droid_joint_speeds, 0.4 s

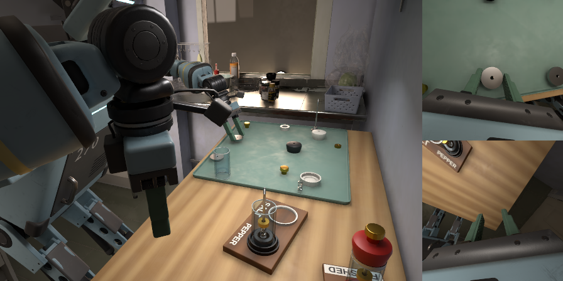R joints 141 67 -86 111 -74 108 -162, 438 -351 1041, 0 0 -100, 49 -87 0, 39. L joints 106 90 -88 129 -105 51 13, 444 362 848, 43 -25 -87, -49 -87 0, 45. Torso joints 361. Base. Camera 579 -619 1272, -22 89 -41, 98 21 -5

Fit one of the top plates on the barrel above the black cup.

[0.00, 0.00, 0.00, 0.00, 0.00, 0.00, 0.00, 0.65, 0.14, -0.01, 0.22, 0.06, 0.22, 0.28, 0.02, 0.64, 0.000, 0.000, 0.000, 0.000]
